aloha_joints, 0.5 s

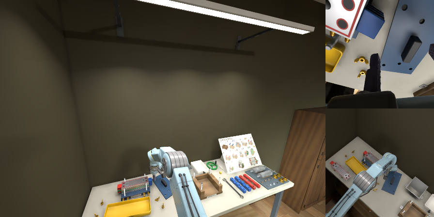R joints 3 57 9 67 -28 66 -53, 709 21 91, 0 0 -100, 68 -73 0, 67. Torso joints 582. Base. Camera 29 158 773, 94 -27 -21, -28 -96 0
[0.048, 0.996, 0.165, 1.178, -0.483, 1.154, -0.931, 0.94, 0.582, 0.000, 0.000, 0.000]

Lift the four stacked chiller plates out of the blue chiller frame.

[-0.047, 1.008, 0.306, 1.131, -0.643, 1.230, -1.442, 0.94, 0.582, 0.000, 0.000, 0.000]
